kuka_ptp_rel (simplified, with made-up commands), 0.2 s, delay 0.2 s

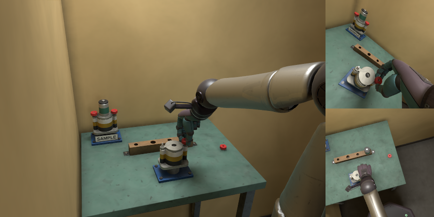R joints 52 -6 50 116 -2 31 12, 475 3 127, 0 0 -100, 98 -19 0, 15, tips 10 32 123, 25 60 125, 6 64 125, -10 42 56, -22 41 51. Torso joints 553. Base. Camera -135 406 585, 80 -42 -43, -45 -89 2

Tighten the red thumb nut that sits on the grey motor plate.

PTP_REL {A1 2.35, A2 0.21, A3 4.03, A4 -0.51, A5 -5.73, A6 1.95, A7 9.12}
GRIP(0.3)
